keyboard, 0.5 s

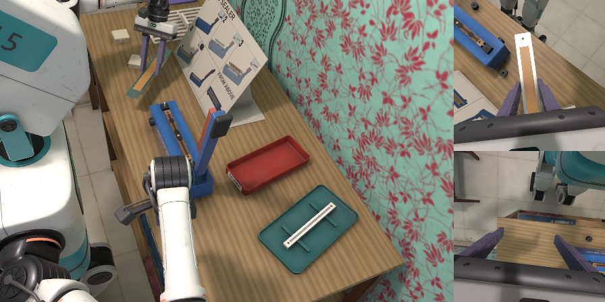R -35 821 415, 0 100 0, -36 0 93, 128. L -161 933 1112, -12 92 -37, -95 0 32, 41. Base. Camera 1028, 8 76 64, 100 -10 0

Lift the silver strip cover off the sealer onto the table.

L> f67 x10
